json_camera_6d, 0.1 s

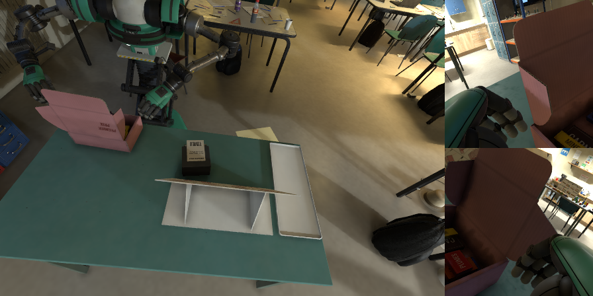R -707 -213 850, 22 74 63, 41 51 -75, 32, tips 15 23 124, 21 71 125, 4 71 125, -12 71 121, -27 73 110. L -324 -157 837, -61 54 58, 32 -50 81, 25, tips 15 -27 124, 21 -67 125, 4 -68 125, -13 -67 122, -27 -69 109. Base. Camera 1557, 13 -61 -78
{"right": {"position": [-0.707, -0.213, 0.850], "rotation": [0.882, -0.430, 0.193, 0.415, 0.514, -0.751], "gripper": 0.032, "thumb": [0.015, 0.023, 0.124], "index": [0.021, 0.071, 0.125], "middle": [0.004, 0.071, 0.125], "ring": [-0.012, 0.071, 0.121], "little": [-0.027, 0.073, 0.110]}, "left": {"position": [-0.324, -0.157, 0.837], "rotation": [-0.720, -0.681, -0.132, 0.322, -0.497, 0.806], "gripper": 0.025, "thumb": [0.015, -0.027, 0.124], "index": [0.021, -0.067, 0.125], "middle": [0.004, -0.068, 0.125], "ring": [-0.013, -0.067, 0.122], "little": [-0.027, -0.069, 0.109]}, "base": [0.000, 0.000, 0.000]}

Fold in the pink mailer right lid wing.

{"right": {"position": [-0.721, -0.210, 0.842], "rotation": [0.920, -0.391, 0.030, 0.265, 0.564, -0.782], "gripper": 0.036, "thumb": [0.015, 0.021, 0.124], "index": [0.021, 0.072, 0.125], "middle": [0.004, 0.073, 0.125], "ring": [-0.012, 0.073, 0.121], "little": [-0.027, 0.074, 0.109]}, "left": {"position": [-0.323, -0.168, 0.850], "rotation": [-0.731, -0.681, 0.040, 0.436, -0.421, 0.796], "gripper": 0.022, "thumb": [0.015, -0.028, 0.124], "index": [0.021, -0.065, 0.125], "middle": [0.004, -0.066, 0.125], "ring": [-0.013, -0.065, 0.122], "little": [-0.027, -0.066, 0.109]}, "base": [0.000, 0.000, 0.000]}
